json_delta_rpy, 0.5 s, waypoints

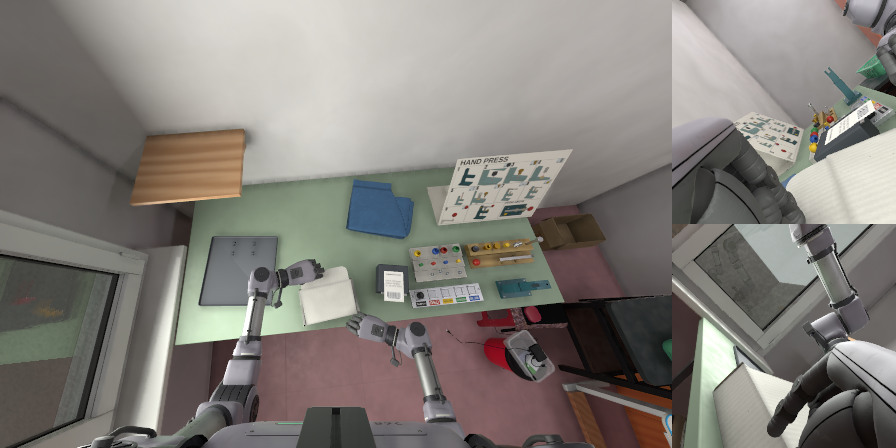R 172 -60 72, 28 54 -79, 14 79 59, 5, tips 15 32 124, 22 60 125, 5 44 74, -11 40 66, -27 37 59. L 345 60 123, 21 -50 -84, -18 83 -53, 0, tips 21 -44 80, 20 -48 125, 5 -43 74, -11 -40 66, -27 -38 59. Base. Head 0 69. Camera 216 0 985, 36 0 -93, 0 -100 0

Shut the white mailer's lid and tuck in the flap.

{"right": {"position": {"x": 3.3, "y": 61.7, "z": -16.5}, "rotation": {"roll": 1.3, "pitch": -2.3, "yaw": -1.4}, "thumb": {"thumb_x": 0.1, "thumb_y": 0.0, "thumb_z": 0.0}, "index": {"index_x": -0.2, "index_y": -0.2, "index_z": -0.2}, "middle": {"middle_x": 0.0, "middle_y": 0.1, "middle_z": -0.3}, "ring": {"ring_x": -0.3, "ring_y": 0.6, "ring_z": -0.6}, "little": {"little_x": -0.2, "little_y": -0.1, "little_z": -0.2}}, "left": {"position": {"x": 7.2, "y": 1.8, "z": -44.3}, "rotation": {"roll": -0.9, "pitch": 4.1, "yaw": -2.8}, "thumb": {"thumb_x": 0.4, "thumb_y": -0.3, "thumb_z": 0.6}, "index": {"index_x": 0.0, "index_y": 1.4, "index_z": -1.0}, "middle": {"middle_x": 0.0, "middle_y": 0.2, "middle_z": 0.4}, "ring": {"ring_x": 0.2, "ring_y": 0.0, "ring_z": -0.1}, "little": {"little_x": 0.1, "little_y": 0.0, "little_z": -0.1}}, "base": {"forward": 0.0, "left": -0.1, "turn_left": 0.0}}
